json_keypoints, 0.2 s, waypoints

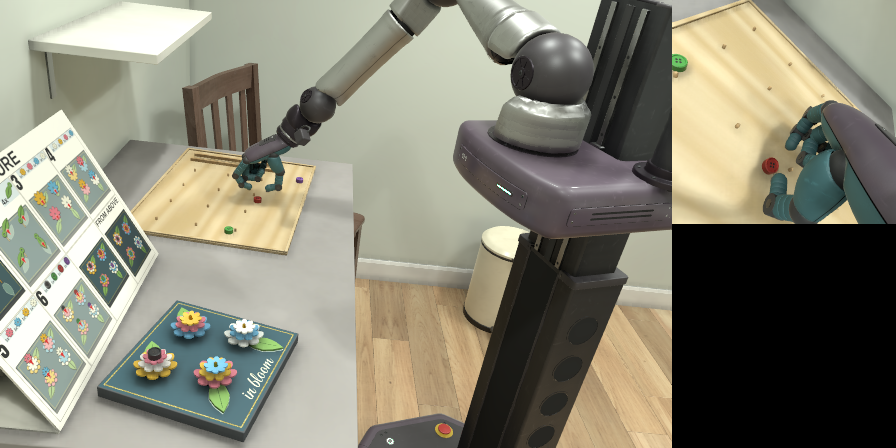R 393 -439 850, 0 0 -100, 96 -28 0, 16, tips 18 25 107, 17 68 108, 6 43 74, -10 40 66, -22 39 60. Base. Camera 660 720 1429, -33 -82 -48, -94 31 11
{"arm": {"points": [393.2, -439.2, 970.1, 376.3, -434.0, 850.1, 410.4, -443.9, 850.1], "thumb": [17.6, 25.2, 106.9], "index": [17.2, 68.3, 107.6], "middle": [6.1, 43.2, 74.0], "ring": [-9.7, 40.4, 66.2], "little": [-21.7, 38.8, 59.6]}, "base": [0.0, 0.0, 0.000]}

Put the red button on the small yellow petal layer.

{"arm": {"points": [392.9, -438.8, 960.1, 376.1, -434.1, 840.0, 410.5, -443.8, 840.2], "thumb": [17.5, 25.3, 106.0], "index": [17.2, 68.3, 107.5], "middle": [6.6, 43.8, 73.9], "little": [-21.6, 38.8, 59.7]}, "base": [-0.1, -0.1, 0.000]}
